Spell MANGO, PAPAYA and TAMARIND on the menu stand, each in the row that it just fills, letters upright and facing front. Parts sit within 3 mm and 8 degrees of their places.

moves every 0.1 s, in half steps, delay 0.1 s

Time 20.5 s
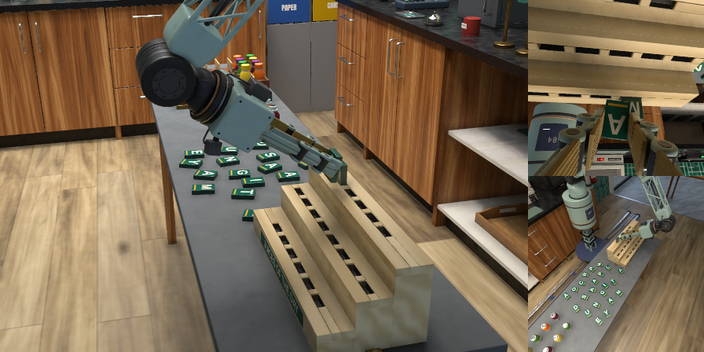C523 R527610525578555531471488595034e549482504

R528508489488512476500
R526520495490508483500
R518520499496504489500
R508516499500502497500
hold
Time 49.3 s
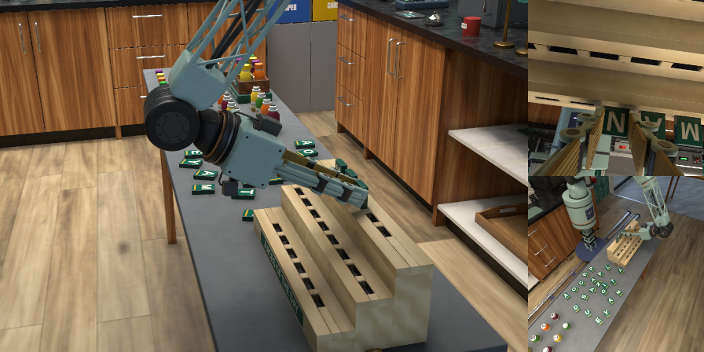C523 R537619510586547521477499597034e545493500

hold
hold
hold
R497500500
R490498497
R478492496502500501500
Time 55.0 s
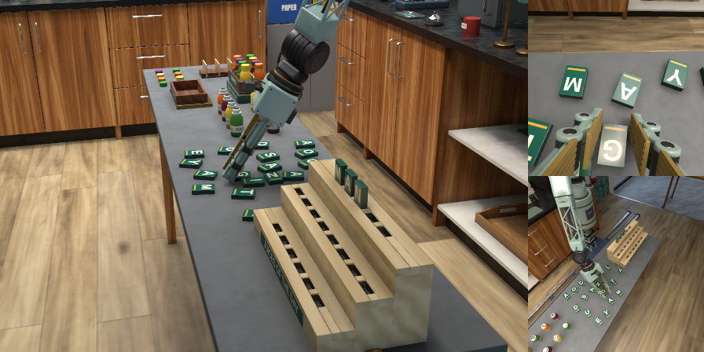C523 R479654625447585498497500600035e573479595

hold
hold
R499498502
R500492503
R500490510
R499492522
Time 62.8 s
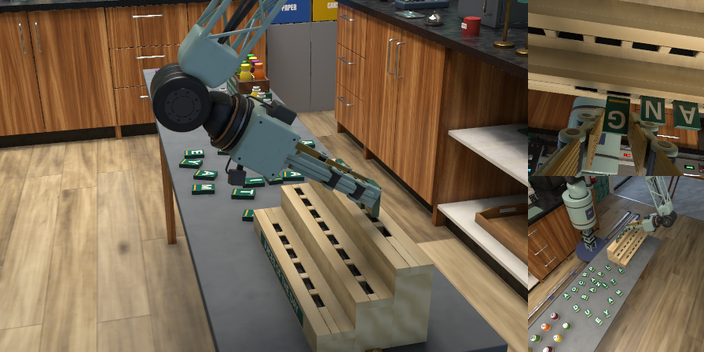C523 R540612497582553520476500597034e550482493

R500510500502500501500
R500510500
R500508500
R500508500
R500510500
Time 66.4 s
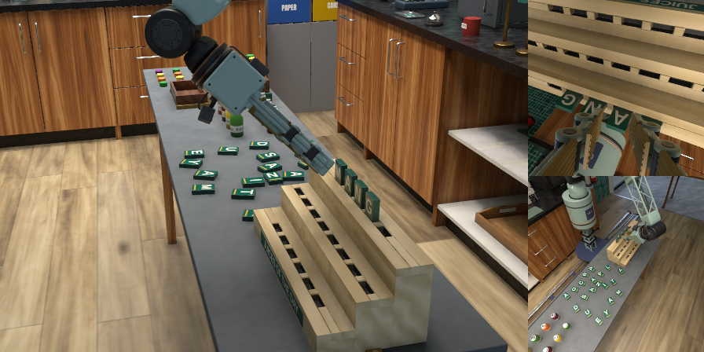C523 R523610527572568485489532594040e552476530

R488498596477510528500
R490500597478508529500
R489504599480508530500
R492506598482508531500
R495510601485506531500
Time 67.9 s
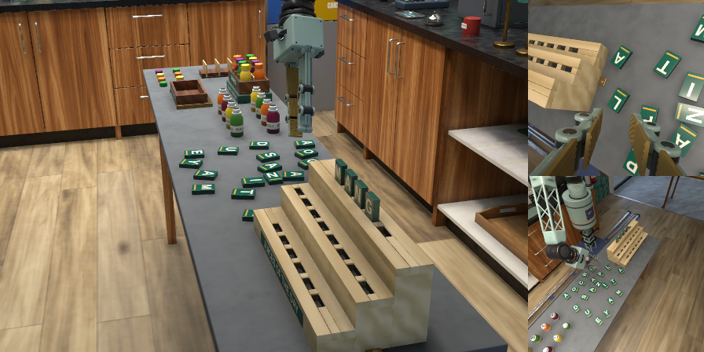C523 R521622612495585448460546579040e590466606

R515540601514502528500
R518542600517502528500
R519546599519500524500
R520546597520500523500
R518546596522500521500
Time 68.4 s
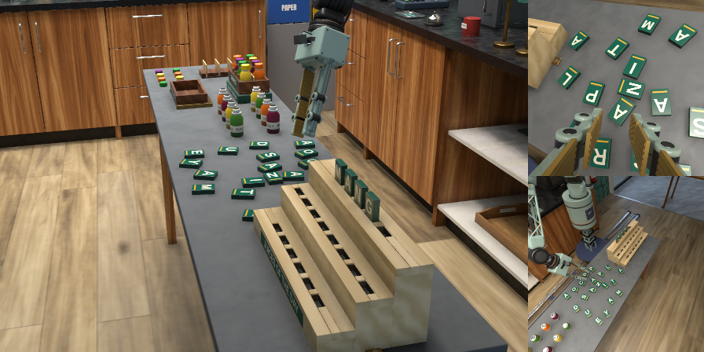C523 R525633637475586456451528583040e599470618

R520544590524500518500
R519542579524498515500
R513536562520498510500
R511524546515500506500
R505514524512500504500
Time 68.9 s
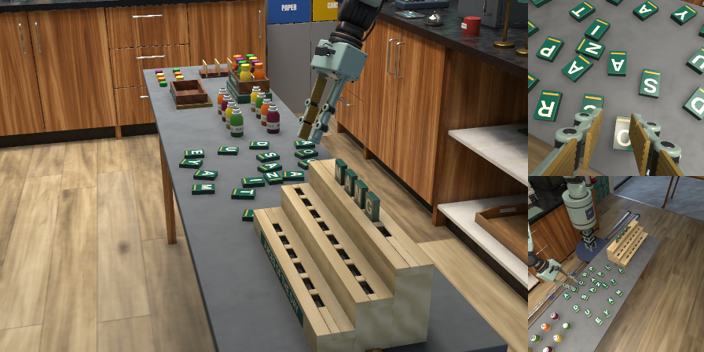C523 R530645662461588471447504584040e607477630

R502508511
hold
hold
hold
hold
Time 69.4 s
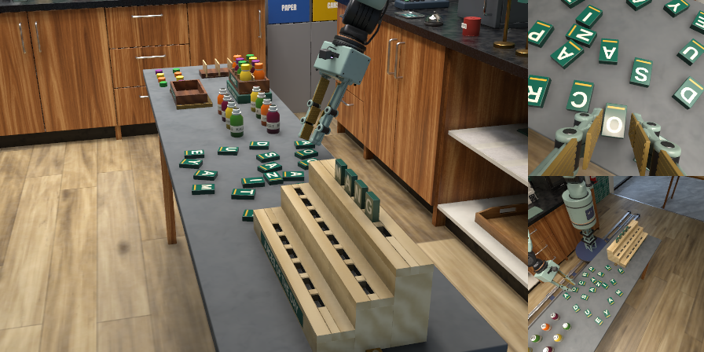C523 R531646664460588475447500585040e607476630

R498506499500500500510
R498510499
R500520500
R501526498
R500528500
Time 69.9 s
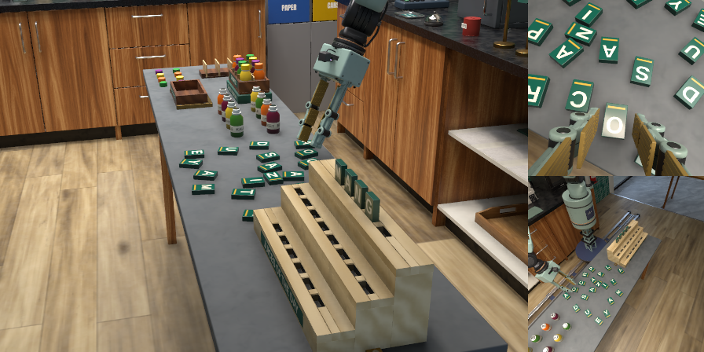C523 R531649664461588475447500584050e606479631

R500522500
R500514500
R500508500
R500504500
hold
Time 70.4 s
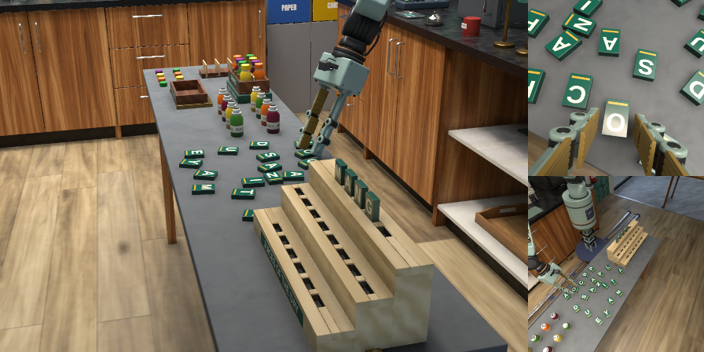C523 R531654664460588475447500585050e606482632

hold
hold
R500500500500502500460
R500500500500502500460
R500500500500500500460
R500500500500500500460
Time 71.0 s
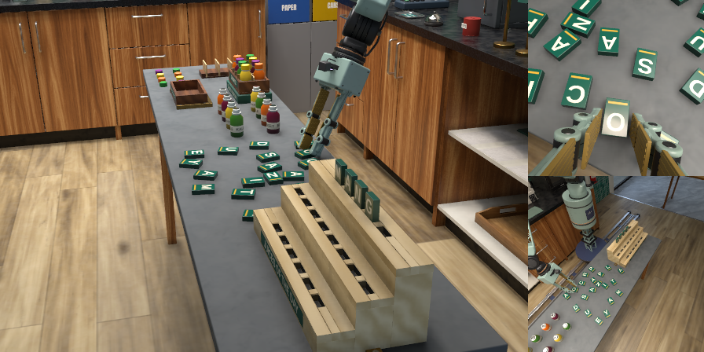C523 R531654664460588475447500585036e606482632

R500500500500500500490
R500500500500500500490
R500498500500500500490
R500492500
R498480496
R495460484497500498500
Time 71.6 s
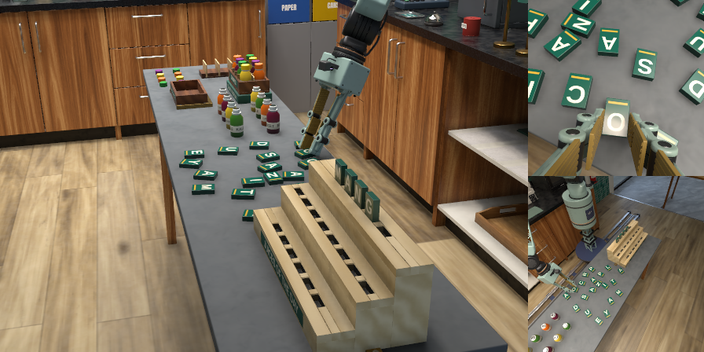C523 R531653664460588475447500585034e606480631

R488444466494498495500
R477442440488498493500
R468450416484498491500
R466458405481498488500
R467460401481498486500
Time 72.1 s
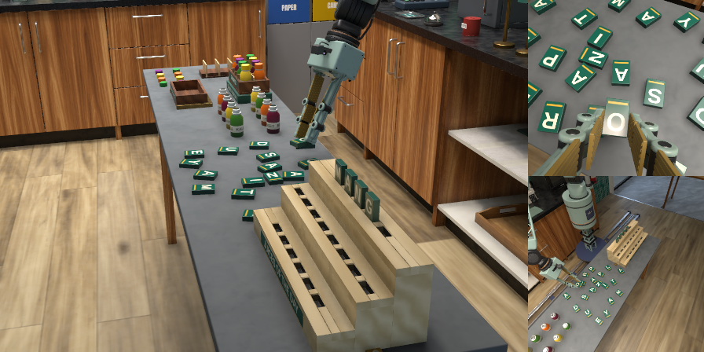C523 R525639649465588468447510585034e601470621

R467464401481496486500
R469466397482496484500
R472468397482496481500
R475468396483496480500
R479468397486496479500
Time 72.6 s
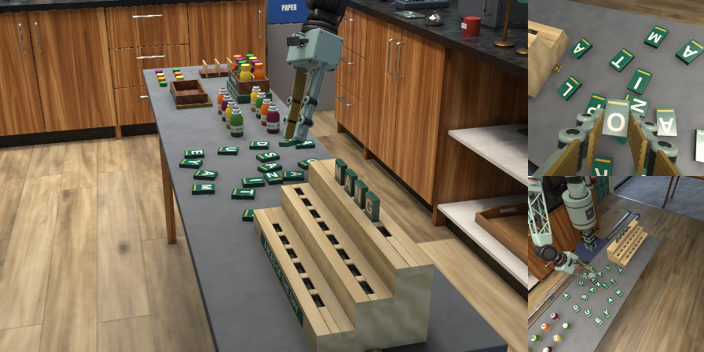C523 R518630624478587456449528581034e593467610

R482468394487498478500
R484468394489498474500
R486470395490496473500
R490472396492494471500
R494474394494496471500
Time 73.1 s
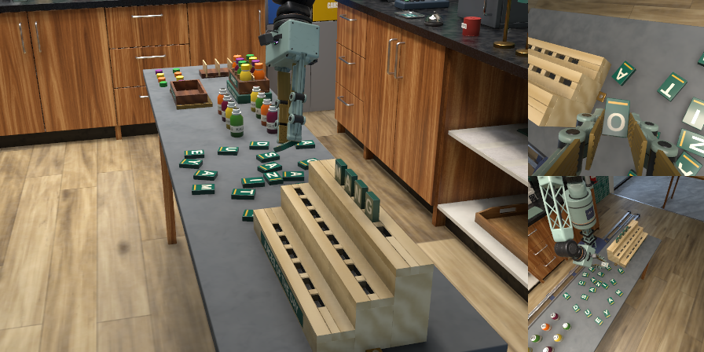C523 R513621593500585448457547577034e580463590

R497476393497496470500
R499474394498494469500
R502476397501494468500
R505478396504494468500
R509480397507496468500
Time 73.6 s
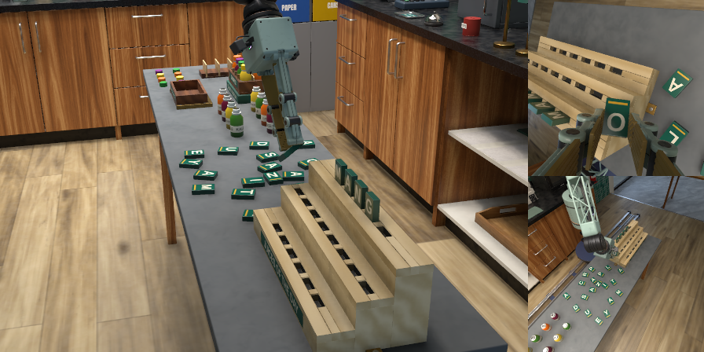C523 R513614564526582449469557576034e569464569

R511482398509494467500
R514482401512494467500
R516484402515494469500
R519486404517494470500
R522488407519492472500
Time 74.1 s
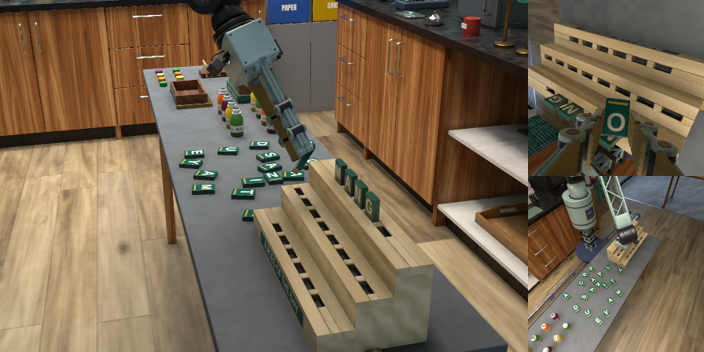C523 R516609540549578461480554582034e561466550

R524490411522492471500
R529492412522492471500
R529494414523492472500
R531496418526492475500
R534496421528492476500
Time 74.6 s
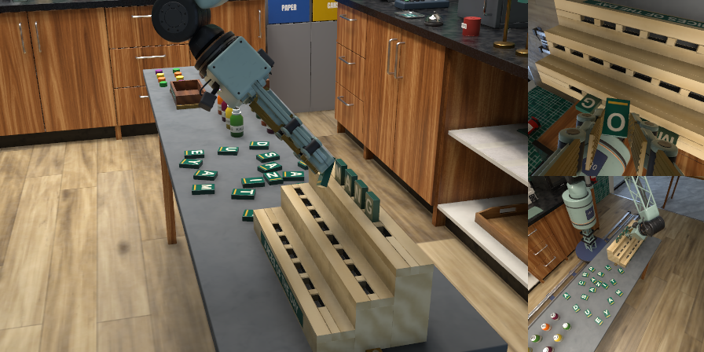C523 R524606513571568484486537592034e553472520

R537500423527492478500
R538502426528490479500
R540504430530490480500
R542508434529490484500
R540512443526490485500
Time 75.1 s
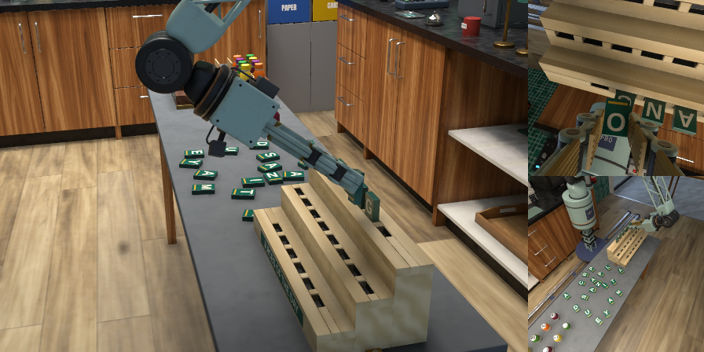C523 R535606493583555508482512598034e551480494

R537518457521492488500
R530526473513496492500
R518524489505498496500
R507516498
R503508500
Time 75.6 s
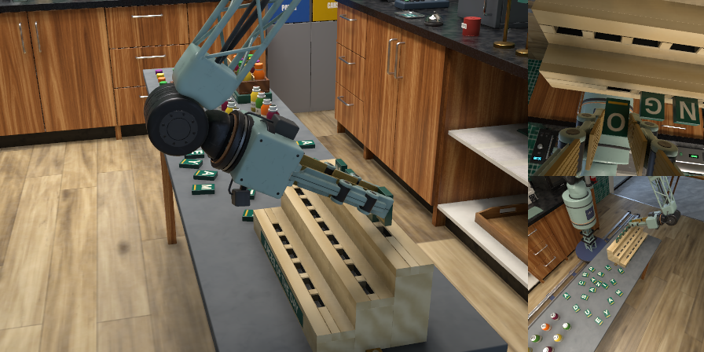C523 R542611484586547521476500597034e550487483

hold
hold
hold
hold
R499504502
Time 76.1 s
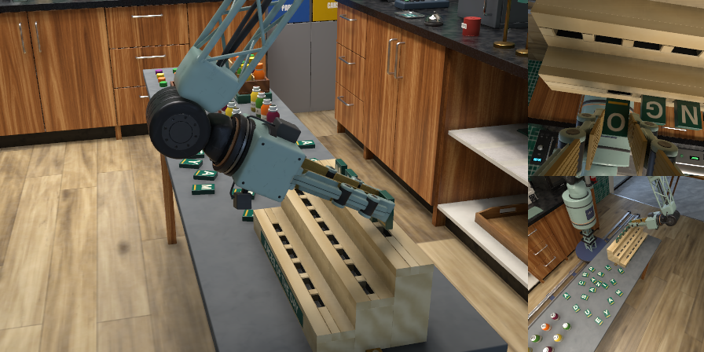C523 R543612484586547521476500597034e550487484

R499508502503500500500
R500512500
R501512498
R500510500
R500508500
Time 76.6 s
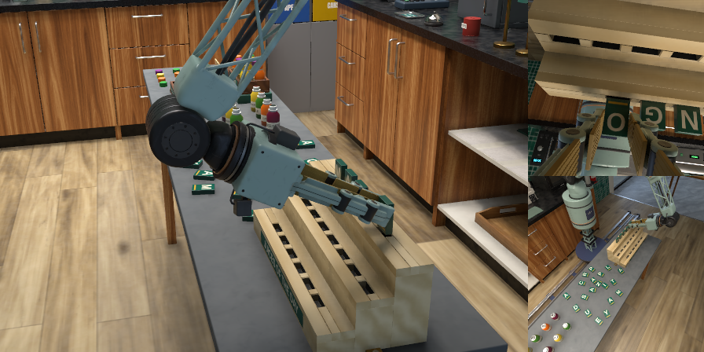C523 R543615484586547521476499597034e549489483

R500510500
R500510500
R500510500
R500510500
R500510500
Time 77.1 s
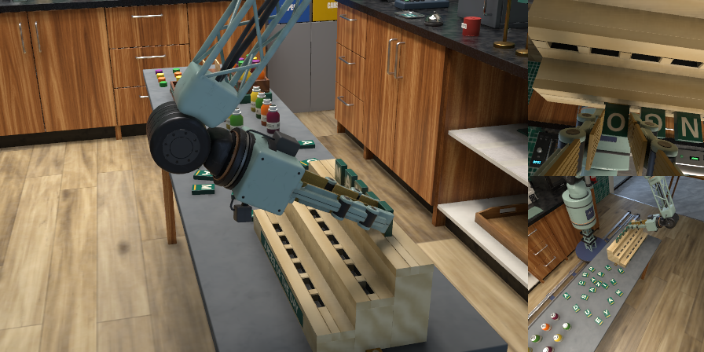C523 R543618484586547521476499597034e548491483

R500510500
R500506500
hold
hold
R500500500
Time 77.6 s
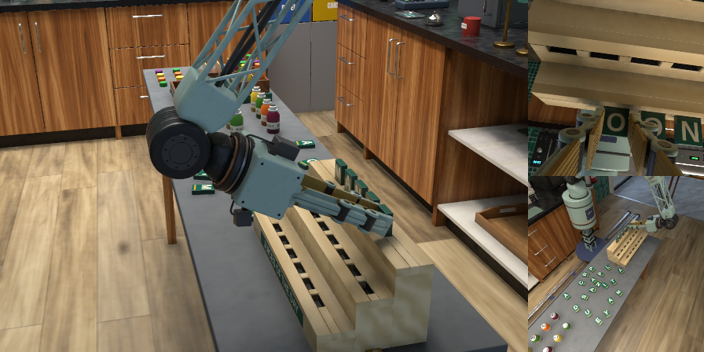C523 R543619484586546521476499597034e548492483

R500500500500500500500
hold
hold
hold
hold
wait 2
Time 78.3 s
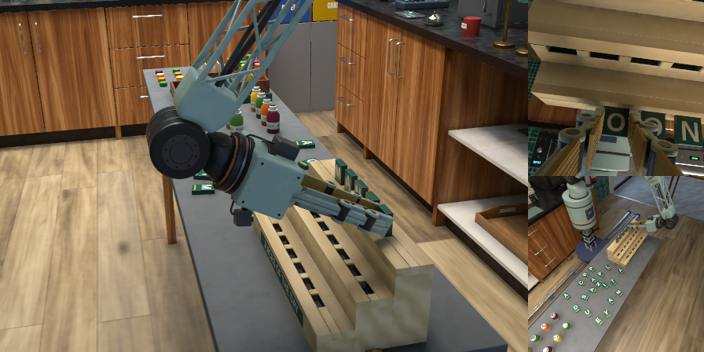C523 R543619484586546521476499597034e548492483

R500500500500500500510
R500500500500500500505
hold
hold
hold
hold
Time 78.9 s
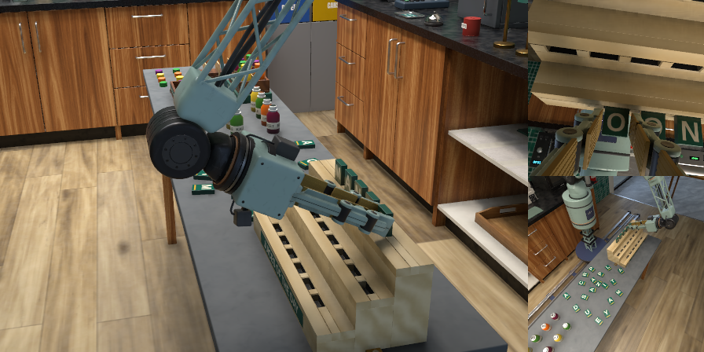C523 R543619484586546521476499597040e548492483

R498500499
R491498498
R480494497499500502500
R464480498499500504500
R458464506500500507500
R474456535500498517500
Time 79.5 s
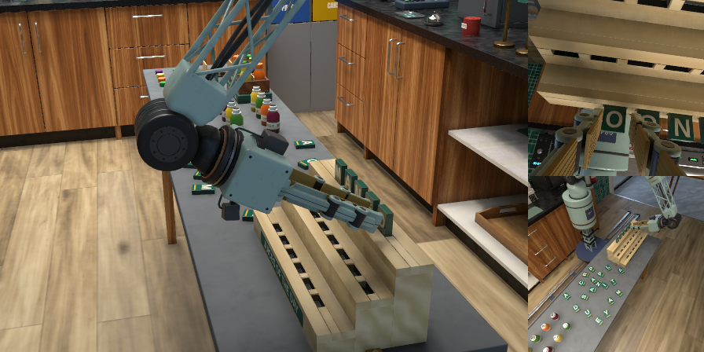C523 R536614484585549521476499597040e548491484

R495456566500496527500
R510456580499494534500
R512462581499492534500
R513466582498490536500
R513470587498490536500
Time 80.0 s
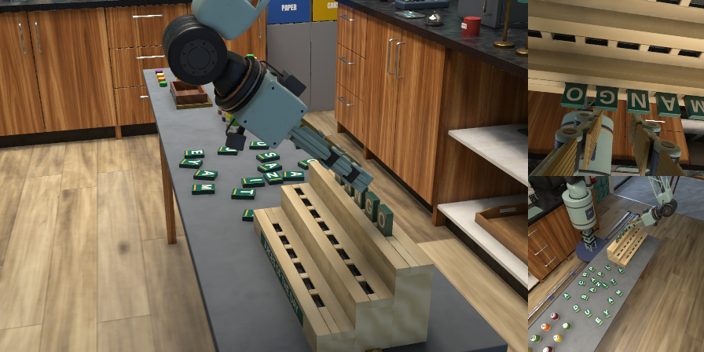C523 R537604505566571524473493596040e562459496

R515474591499490539500
R515482591499488539500
R515488591497488538500
R514496592497488538500
R515504594495490536500
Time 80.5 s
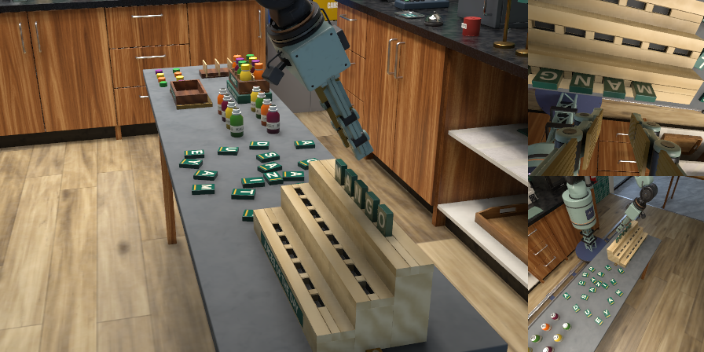C523 R541601530537589526468486594040e583432511

R515510594495490536500
R512518594493490537500
R514526595491492536500
R513532597491494536500
R510540594491496536500
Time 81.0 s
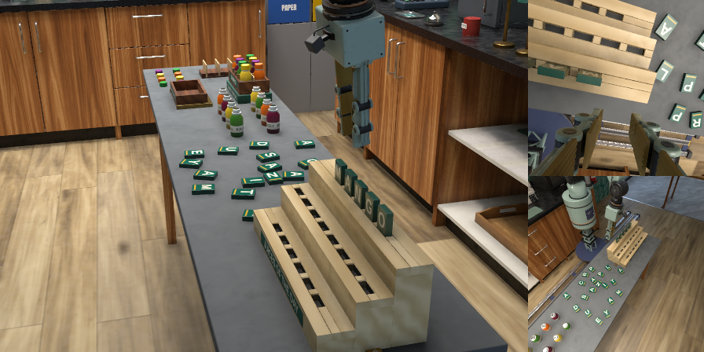C523 R544607556504598519467484593040e598420531

R510542590491500533500
R509546589489502532500
R507550585487502530500
R506550579486502529500
R501550578486504529500
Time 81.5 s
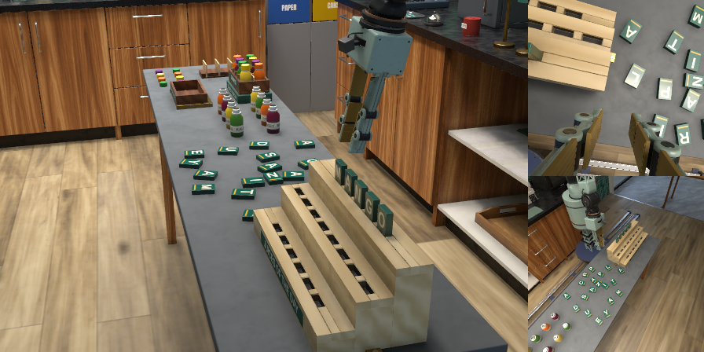C523 R547619577479597508472486595040e600423552

R499550582485506531500
R499558582486506532500
R500562577485508534500
R498562573485510534500
R499560569486508532500
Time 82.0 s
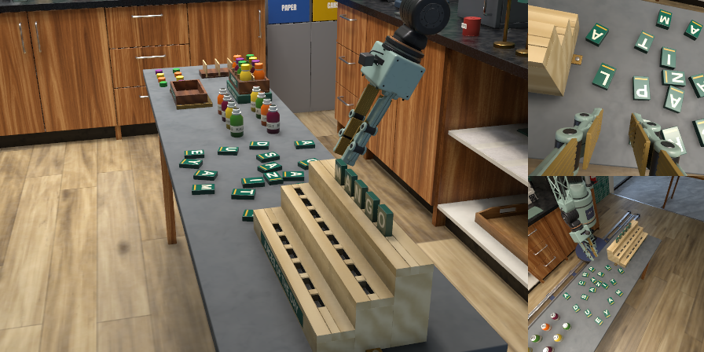C523 R546635599450586496481494598040e599445594

R499556559488508529500
R500546547489508524500
R498532533493506520500
R499520522496504512500
R499512512
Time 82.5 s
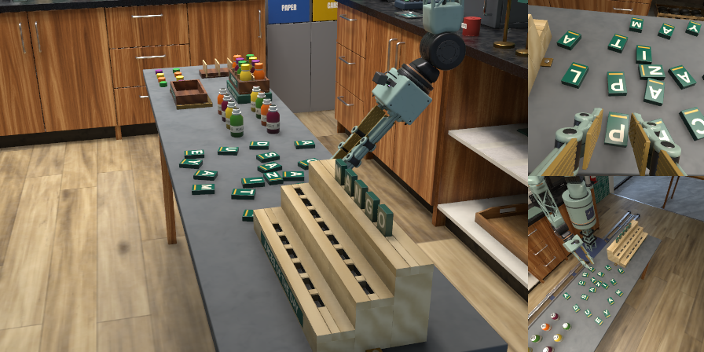C523 R546645610435575491487500599040e602462615

hold
R499502502502500501500
R500500500
hold
R500502500500500500510
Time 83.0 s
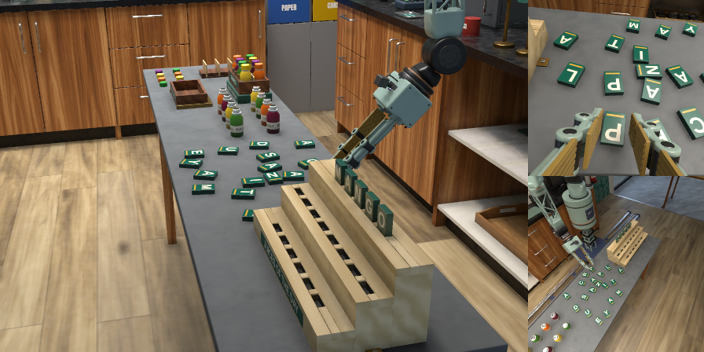C523 R546646611433574492487500599040e602465618

R500506500
R500512500
R500520500
R500526500
R500528500
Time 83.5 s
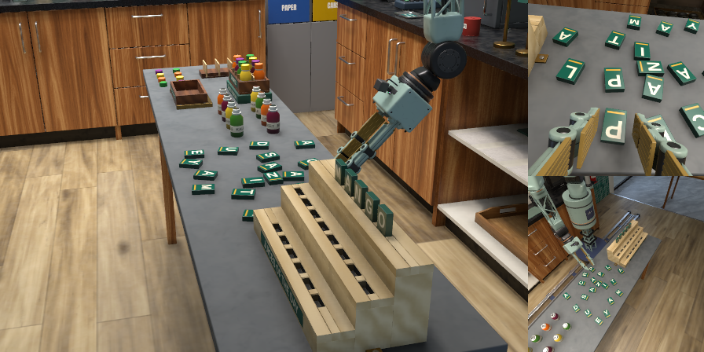C523 R546650611434574491487500599050e601470620

R500522500
R500512500
R500506500
hold
hold
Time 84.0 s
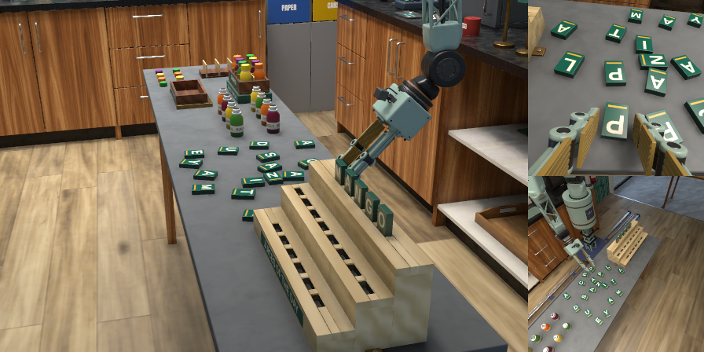C523 R546654611433574492487500599050e599473621

hold
R500500500500500500460
R500500500500500500460
R500500500500500500460
R500500500500500500460
R500500500500500500490
R500500500500500500490
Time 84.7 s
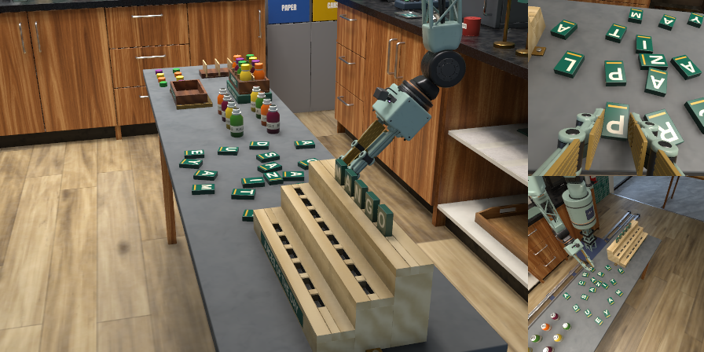C523 R546654611433574492487500599035e599473621

R500498500500500500490
R500490500
R497472498501500498500
R492450491504498495500
R479432482507494490500
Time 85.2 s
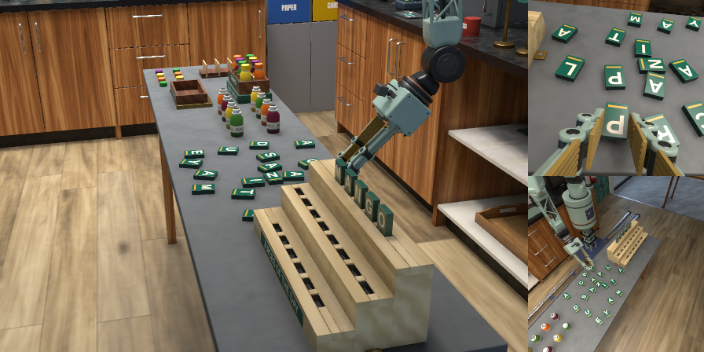C523 R545650611434574492487499599034e600470620

R465424467515488484500
R452424454521486478500
R444426448524486475500
R442432447524488475500
R439438445524488475500
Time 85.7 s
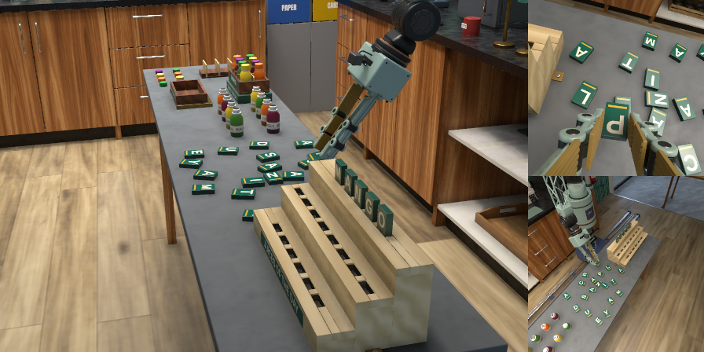C523 R534630600448585498475487596034e598445592

R437444441524488475500
R437454441524492475500
R437462438522494474500
R436470435520496473500
R435476437520498470500
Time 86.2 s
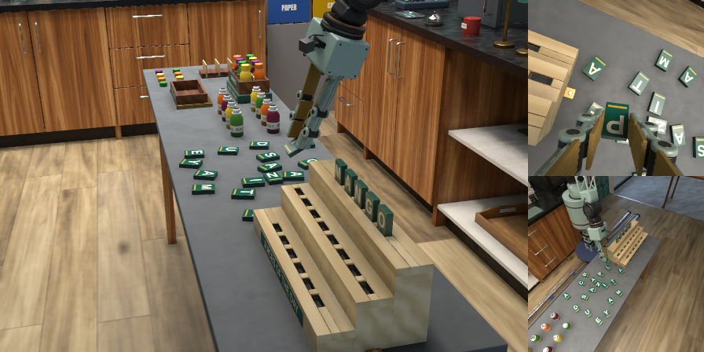C523 R518618583470594513462476589034e592431558

R435484439518502469500
R445496437517506468500
R451504439515508466500
R458510439512508467500
R464516441511510466500
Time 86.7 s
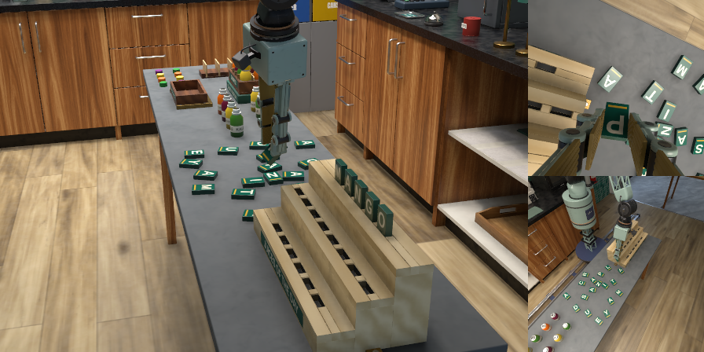C523 R502615564505596528458477588034e573444531

R472518444509512467500
R477522448507514468500
R483526450505514466500
R487528453503516465500
R492530454501516466500
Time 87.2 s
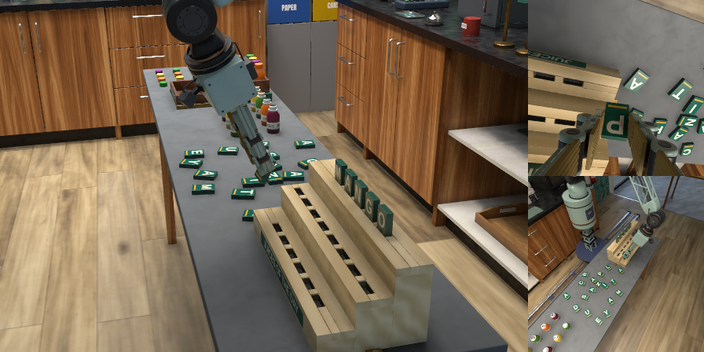C523 R496620549539587530463485592034e554471520

R496532455498516466500
R501536458498518466500
R506538462498516466500
R510542470495514469500
R517546480495510476500
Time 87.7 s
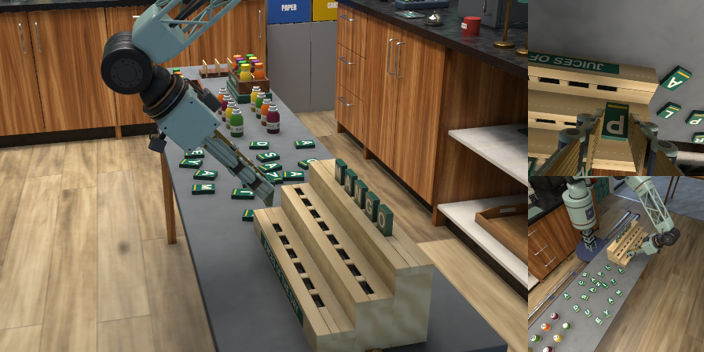C523 R497628536567572521474497596034e540505517

R520544493496508485500
R514532501
R505520504
R500508503
hold
